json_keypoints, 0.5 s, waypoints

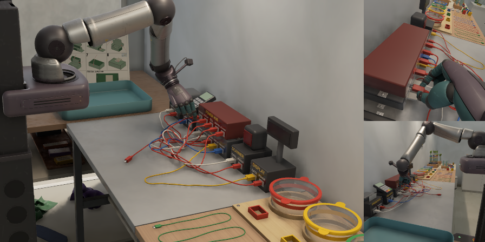R 588 84 98, 41 -3 -91, -8 -100 0, 0, tips 16 36 124, 17 59 126, 7 45 63, -10 42 56, -22 42 51. Base. Camera -267 -1593 799, 41 84 -36, 91 -42 4
{"arm": {"points": [538.8, 88.3, 207.4, 588.4, 94.5, 97.9, 586.8, 74.1, 97.9], "thumb": [16.0, 36.4, 124.2], "index": [17.1, 58.6, 125.6], "middle": [6.8, 45.2, 62.6], "ring": [-9.8, 42.4, 55.9], "little": [-22.1, 41.6, 50.8]}, "base": [0.0, 0.0, 0.000]}

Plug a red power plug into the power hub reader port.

{"arm": {"points": [544.8, 92.3, 206.8, 597.1, 96.9, 98.4, 593.8, 77.2, 97.8], "thumb": [21.9, 70.5, 107.1], "index": [23.7, 23.4, 106.5], "middle": [6.8, 45.1, 62.3], "ring": [-9.9, 42.4, 55.9], "little": [-21.8, 41.7, 50.8]}, "base": [0.2, 0.1, 0.000]}
